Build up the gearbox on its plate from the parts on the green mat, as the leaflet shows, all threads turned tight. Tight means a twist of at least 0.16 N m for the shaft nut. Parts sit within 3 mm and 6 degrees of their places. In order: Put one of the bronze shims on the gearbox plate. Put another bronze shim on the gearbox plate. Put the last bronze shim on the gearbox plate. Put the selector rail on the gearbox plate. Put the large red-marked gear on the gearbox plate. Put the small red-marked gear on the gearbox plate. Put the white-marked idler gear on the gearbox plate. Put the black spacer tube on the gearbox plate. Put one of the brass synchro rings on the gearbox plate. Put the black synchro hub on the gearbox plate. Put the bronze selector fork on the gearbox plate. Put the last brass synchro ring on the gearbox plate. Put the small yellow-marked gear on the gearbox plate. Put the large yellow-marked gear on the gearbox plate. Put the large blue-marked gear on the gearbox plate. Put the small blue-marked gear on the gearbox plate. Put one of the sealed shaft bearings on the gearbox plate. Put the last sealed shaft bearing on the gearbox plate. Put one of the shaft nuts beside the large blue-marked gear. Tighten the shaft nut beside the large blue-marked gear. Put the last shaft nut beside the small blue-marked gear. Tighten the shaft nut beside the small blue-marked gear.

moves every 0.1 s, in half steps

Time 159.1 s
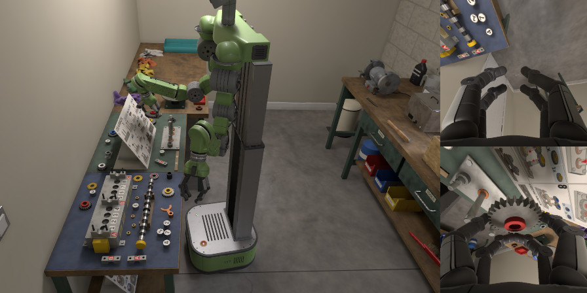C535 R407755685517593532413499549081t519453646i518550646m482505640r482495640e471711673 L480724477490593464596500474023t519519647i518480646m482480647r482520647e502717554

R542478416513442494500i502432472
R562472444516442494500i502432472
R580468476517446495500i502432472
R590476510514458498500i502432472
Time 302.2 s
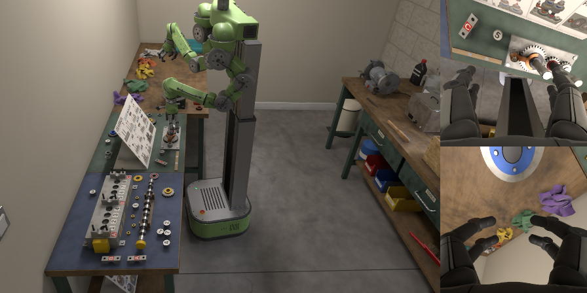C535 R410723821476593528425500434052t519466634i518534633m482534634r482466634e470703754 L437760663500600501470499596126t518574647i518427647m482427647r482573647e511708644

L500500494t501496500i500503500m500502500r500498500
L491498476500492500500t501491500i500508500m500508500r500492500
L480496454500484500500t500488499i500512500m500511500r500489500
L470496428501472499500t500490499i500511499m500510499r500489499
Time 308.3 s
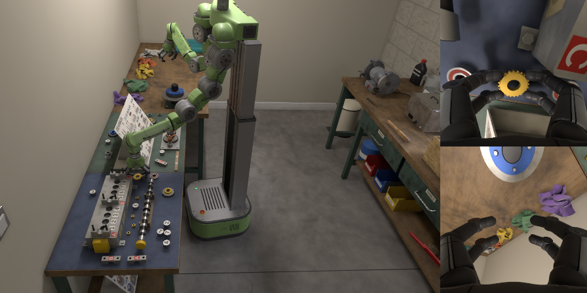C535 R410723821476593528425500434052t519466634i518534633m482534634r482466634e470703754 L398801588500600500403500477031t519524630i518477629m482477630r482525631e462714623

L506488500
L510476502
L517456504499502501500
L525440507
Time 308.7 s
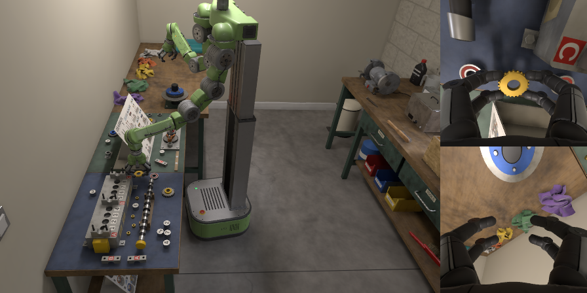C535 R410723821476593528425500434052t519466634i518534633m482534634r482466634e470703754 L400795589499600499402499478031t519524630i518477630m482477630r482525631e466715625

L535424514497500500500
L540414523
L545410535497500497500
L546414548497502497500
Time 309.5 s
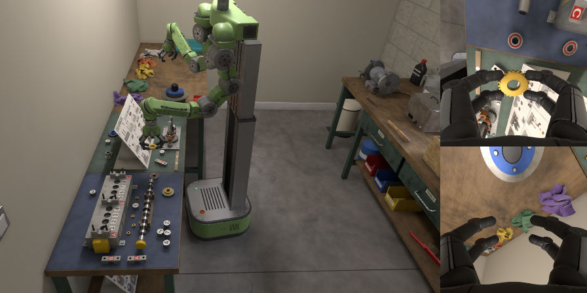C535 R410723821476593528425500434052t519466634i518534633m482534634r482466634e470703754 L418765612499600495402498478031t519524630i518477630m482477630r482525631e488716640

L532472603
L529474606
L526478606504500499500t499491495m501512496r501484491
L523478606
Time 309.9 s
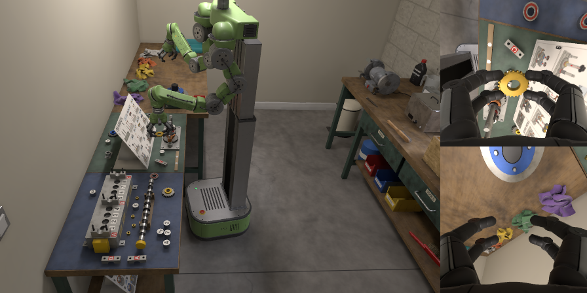C535 R410723821476593528425500434052t519466634i518534633m482534634r482466634e470703754 L424759635500600496402499478032t519524630i518477630m482477630r482525631e498714645

L525480607
L522480607504500499500
L520484609
L520488609506500500500
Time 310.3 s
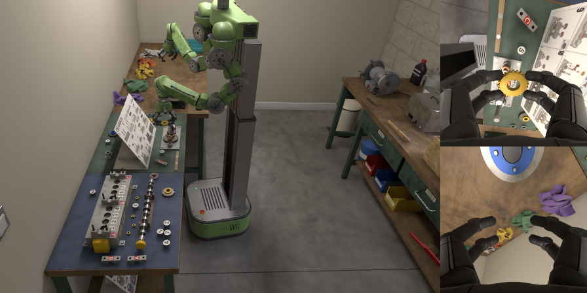C535 R410723821476593528425500434052t519466634i518534633m482534634r482466634e470703754 L428756658500600497402499478032t518524630i518477630m482476630r482525630e501713647

L519496607
L518506600506500500500
L515522576
L510532547
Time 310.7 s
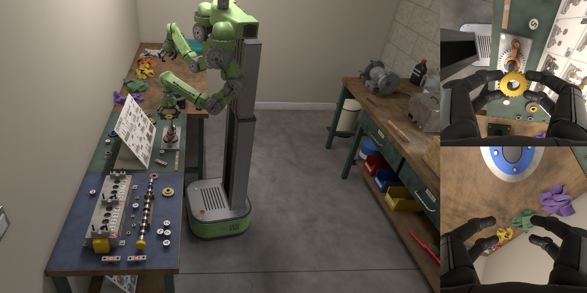C535 R410723821476593528425500434052t519466634i518534633m482534634r482466634e470703754 L431758677500600499402500478032t518524630i518477630m482476630r482525630e500716648

L505522523
L503508506
hold
hold
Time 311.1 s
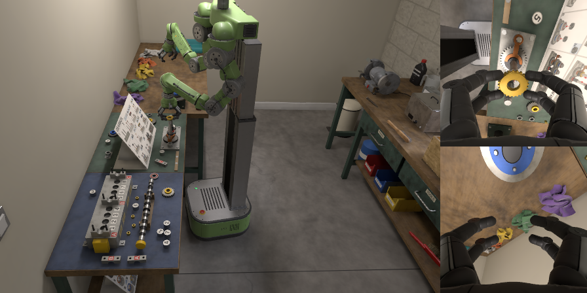C535 R410723821476593528425500434052t519466634i518534633m482534634r482466634e470703754 L432761678500600500402500478032t518524630i518477630m482476630r482525630e500717648

L503514497501500504500
L502528496501500507500
L501526499501498507500
L501520499
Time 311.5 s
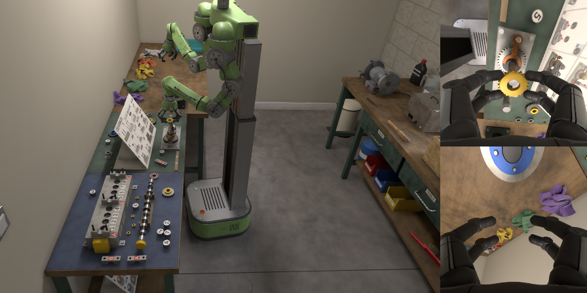C535 R410723821476593528425500434052t519466634i518534633m482534634r482466634e470703754 L431766678496600500403496477032t518524630i518477630m482476630r482525630e502720647

L501518499
L503520497
L501532499
L501544499
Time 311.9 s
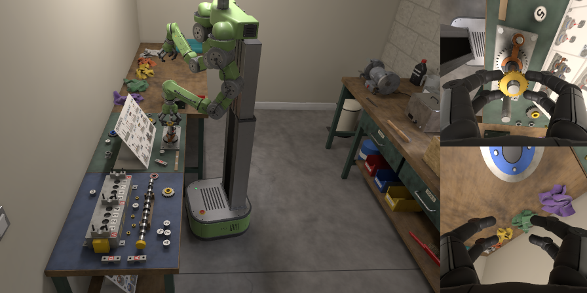C535 R410723821476593528425500434052t519466634i518534633m482534634r482466634e470703754 L431772678496600500403496477032t518524630i518477630m482476630r482524630e503722647

L501552499
L503556497
L501550499
L501540499
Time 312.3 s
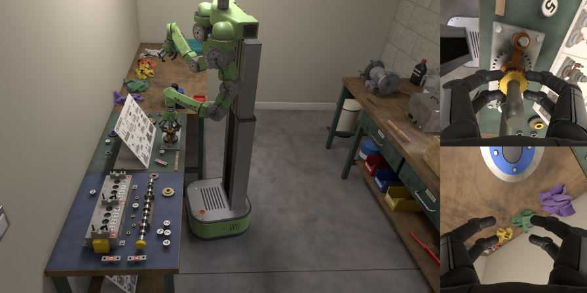C535 R410723821476593528425500434052t519466634i518534633m482534634r482466634e470703754 L431783678496600500403496477032t518524630i518477630m482476630r482525630e504724646

L501530499
L503520497
L503510497
hold
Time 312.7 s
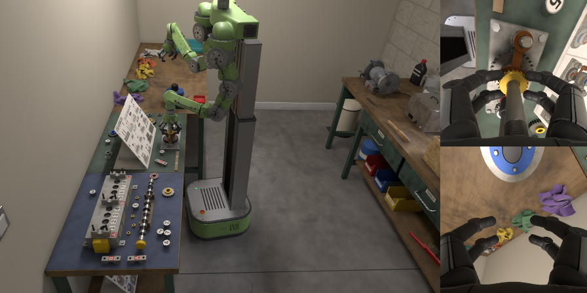C535 R410723821476593528425500434052t519466634i518534633m482534634r482466634e470703754 L431787678495600500403496477032t518524630i518476630m482476630r482524630e504725646

hold
hold
Lt500495498i500506499m500507498r500492496
Lt500500501i500501500m500501500r500499500
Lt500501500i500499500m500499500r500501500
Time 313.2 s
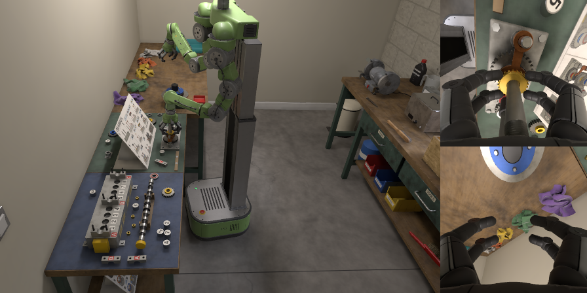C535 R410723821476593528425500434052t519466634i518534633m482534634r482466634e470703754 L431787678495600500403495477033t518524630i518476630m482475631r482525630e504725646

Lt500502500i500499500m500499500r500502500
Lt500503500i500498500m500498500r500502500
L501502499t500503500i500497500m500498500r500503500
Lt500504500i500495500m500495500r500505500
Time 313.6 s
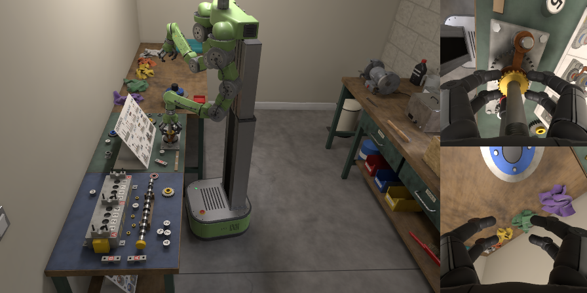C535 R410723821476593528425500434052t519466634i518534633m482534634r482466634e470703754 L431787678496600500403496477038t518527630i518474630m482473631r482527630e504725646

hold
Lm500497500r500502500
hold
L501492499
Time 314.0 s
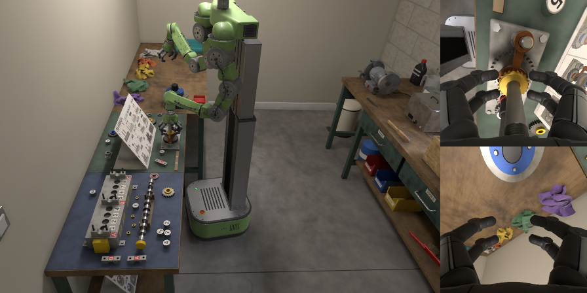C535 R410723821476593528425500434052t519466634i518534633m482534634r482466634e470703754 L431787678496600500403496477045t518530630i518470630m482469631r482531630e504725646

L501480499
L501478499
hold
hold
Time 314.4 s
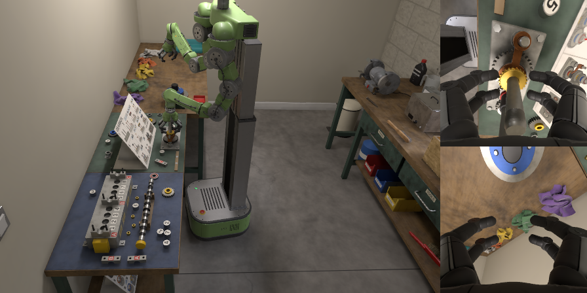C535 R410723821476593528425500434052t519466634i518534633m482534634r482466634e470703754 L431784678496600500403496477045t518530630i518470630m482469631r482531630e504725646

hold
Lt500502502i500498502m500499502r500502502
Lt500510510i500489510m500489510r500511511
Lt500525516i500473516m500474516r500526517
Lt500534514i500467514m500467514r500532514
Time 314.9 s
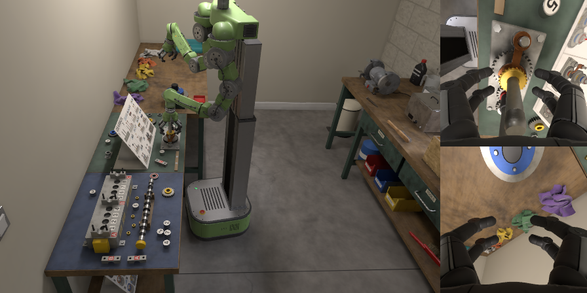C535 R410723821476593528425500434052t519466634i518534633m482534634r482466634e470703754 L431784678496600500403496477080t518548644i518451644m482451644r482549644e504725646

Lt500528507i500472507m500472507r500527507
Lt500519501i500481501m500481501r500519501
Lt500510498r500510499
Lm500496499
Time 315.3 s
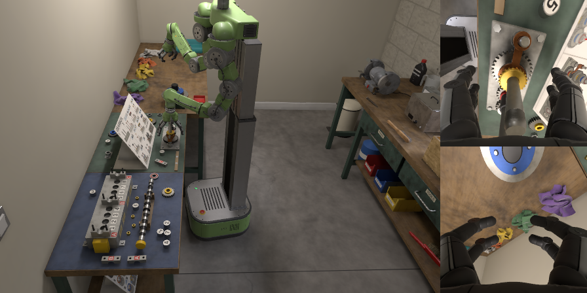C535 R410723821476593528425500434052t519466634i518534633m482534634r482466634e470703754 L431784678496600500403496477126t518573647i518426647m482426647r482573647e504725646

hold
hold
L503476497t500489500i500506500m500505500r500494500
L503450497t500486501i500511500m500511500r500489500
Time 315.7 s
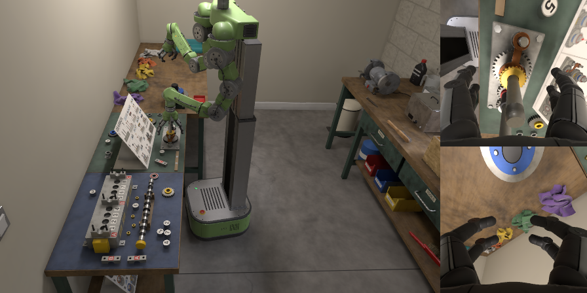C535 R410723821476593528425500434052t519466634i518534633m482534634r482466634e470703754 L431781678496600500403496477123t518568647i518429647m482429647r482570647e504724646

L504426496t500488500i500511500m500512500r500488500
L506414486t500492500i500510500m500511500r500489500
L507428454501496499500t500495500i500510500m500511500r500489500
L505454420501492499500t500496500i500510500m500511500r500489500
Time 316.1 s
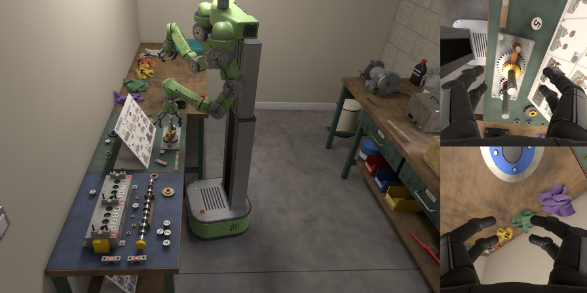C535 R410723821476593528425500434052t519466634i518534633m482534634r482466634e470703754 L432765671496600501403496475098t518557647i518443647m482444647r482556647e505721646

L489480402501492499500t500496500i500510500m500511500r500489500
L472500398501494499500t500494500i500510500m500504500r500496500
L462514399501496499500t500493500i500503500m500504500r500496500
L457520402501498499500t500492500i500504500m500503500r500497500
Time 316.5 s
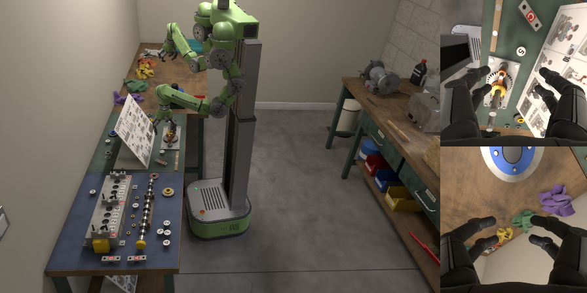C535 R410723821476593528425500434052t519466634i518534633m482534634r482466634e470703754 L426765651497600503404498471082t518550647i518452647m482452647r482548647e504720646

L458524400t500501500i500503500m500505500r500495500
L464522398500502500500t500496500i500513499m500513499r500486499
L474520394500504500500t500499500i500501500m500501500r500499500
L484516393499504501500t500495500i500505500m500505500r500496500
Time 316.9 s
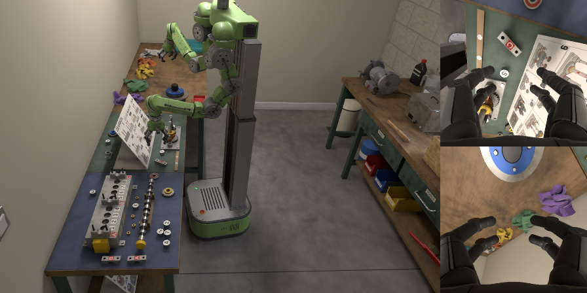C535 R410723821476593528425500434052t519466634i518534633m482534634r482466634e470703754 L418770629498600505404499473072t518547647i518458647m482459647r482541647e495720644

L495512391499506501500t500499500i500495500m500494500r500506500
L508510390497506500500m500496500
L521506392497508500500
L529502395497508500500
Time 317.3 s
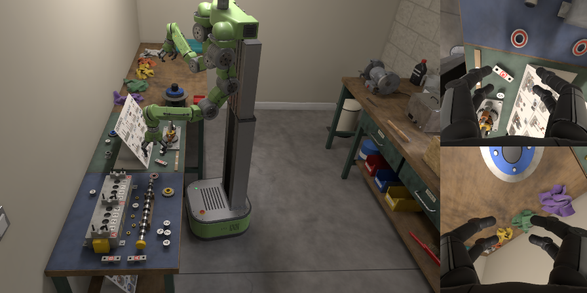C535 R410723821476593528425500434052t519466634i518534633m482534634r482466634e470703754 L420772606498600505402499478075t518546647i518455647m482455647r482545646e490719639

L536500397496510498500
L542498400496510498500
L547500403496510498500
L551504402496510498500
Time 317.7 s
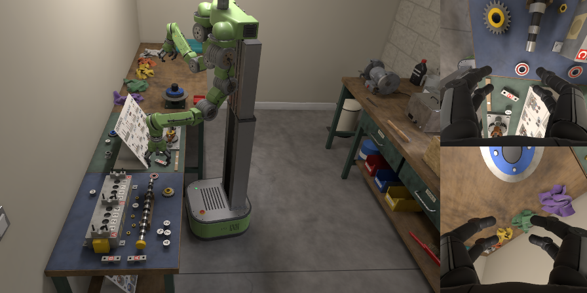C535 R410723821476593528425500434052t519466634i518534633m482534634r482466634e470703754 L429772584499600503401499485075t518546647i518455647m482455647r482545646e488717633

L553512406496510498500
L554520411496510498500
L552536420496508498500
L546550434497508500500
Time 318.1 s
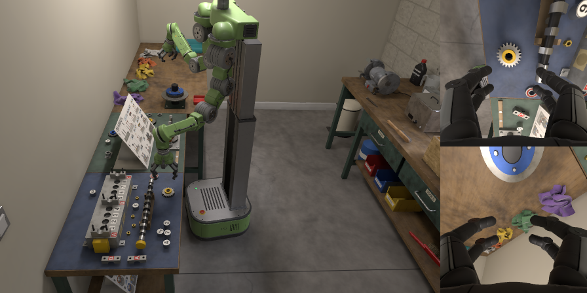C535 R410723821476593528425500434052t519466634i518534633m482534634r482466634e470703754 L440778566500600502400500492075t518546647i518455647m482455647r482545646e487716626

L530554459
L515548481497502500500
L506528495
L503510500
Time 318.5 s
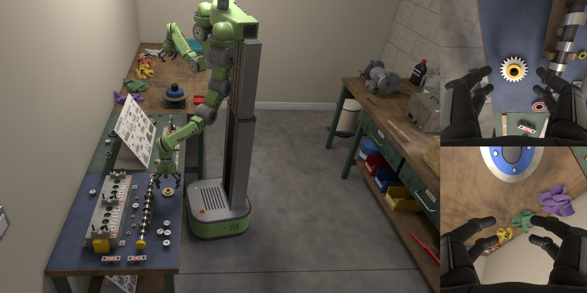C535 R410722820476593528425500434052t519466634i518534633m482534634r482466634e470703754 L442786561500600501400500494075t518546647i518455647m482455647r482545646e487718623

hold
hold
L501498501
hold
L501498501
